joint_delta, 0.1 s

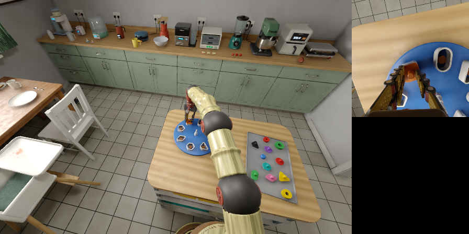R joints -26 61 11 44 0 63 26, 767 363 64, 0 0 -100, -1 -100 0, 29. Torso joints 307. Base. Camera 56 223 915, 62 22 -75, 33 -94 0

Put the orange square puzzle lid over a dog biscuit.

R501497502503500498499501 B500500500
